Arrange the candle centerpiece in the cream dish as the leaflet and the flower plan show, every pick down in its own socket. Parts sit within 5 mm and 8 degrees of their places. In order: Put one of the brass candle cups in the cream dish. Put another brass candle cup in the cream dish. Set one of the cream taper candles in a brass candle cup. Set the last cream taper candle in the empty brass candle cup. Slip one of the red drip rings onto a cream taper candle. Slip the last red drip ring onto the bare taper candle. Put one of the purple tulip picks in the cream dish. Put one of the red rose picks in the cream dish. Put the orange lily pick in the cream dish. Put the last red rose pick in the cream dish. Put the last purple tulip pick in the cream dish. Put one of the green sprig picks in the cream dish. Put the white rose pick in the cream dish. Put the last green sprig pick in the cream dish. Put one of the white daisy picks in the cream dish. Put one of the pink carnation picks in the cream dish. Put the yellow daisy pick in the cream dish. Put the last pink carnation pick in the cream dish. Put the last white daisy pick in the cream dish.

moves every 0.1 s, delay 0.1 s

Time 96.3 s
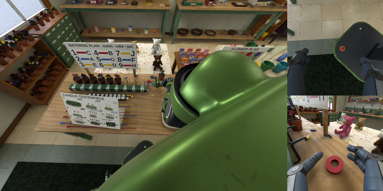C558 R511697423435531569568484571060t500460646i512538646m488538646e541645315 L432776212506589545598503482126t500575645i512426647m488426647e459655202 E458557

R500499498
hold
hold
R500498498
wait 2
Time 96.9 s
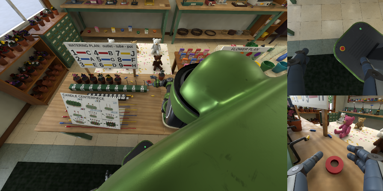C558 R511696423435531570569484571060t500460646i512538646m488538646e541645315 L432776212506589545598503482126t500575645i512426647m488426647e459655203 E458557

hold
R501507496
R502515495
R502520495
R501520496
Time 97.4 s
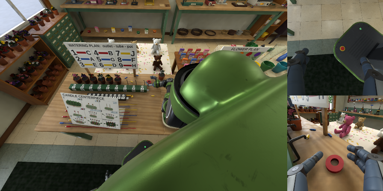C558 R511699422435531570569484571060t500460646i512538646m488538646e541645315 L432776212506589545598503482126t500575645i512426647m488426647e459655203 E458557

R500514496
hold
hold
hold
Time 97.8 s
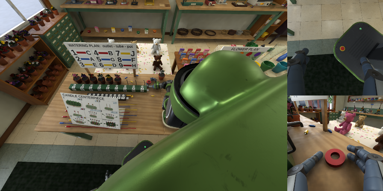C558 R512704422435530570569484571060t500460646i512538646m488538646e542643319 L432776212506589545598503482126t500575645i512426647m488426647e459655203 E458557

hold
Rt500504500i500496500m500496500
Rt500512500i500488500m500488500
hold
Rt500502499i500499500m500499500
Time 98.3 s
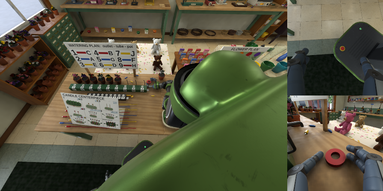C558 R512704422435531570569484571053t500464646i512534646m488534646e542643319 L432776212506589545598503482126t500575645i512426647m488426647e459655203 E458557

R499499497500500499500t500503499i500498500m500497500
Rt500507498i500497499m500494499
R499498497i500495499m500492499
R500492497t500508498i500494499m500491498
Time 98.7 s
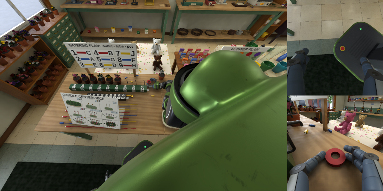C558 R512704422435531570568484571043t500469645i512528646m488532647e542643319 L432776212506589545598503482126t500575645i512426647m488426647e459655203 E458557

R500485497m500490498
R500479496t500507499m500489498
R500475494i500498500
R499473491
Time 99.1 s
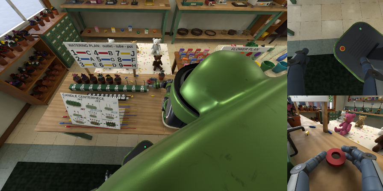C558 R512701422435532569568484571039t500471644i512523645m488532647e541645316 L432776212506589545598503482126t500575645i512426647m488426647e459655202 E458557

R498470488
R496467482
R493465477
R489466474
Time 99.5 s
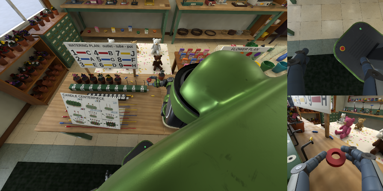C558 R511691419436532570568483571039t500471645i512522645m488532647e539648308 L432776212506589545598503482126t500575645i512426647m488426647e459655202 E458557

R484468472
R476472469
R469474465
R461477462
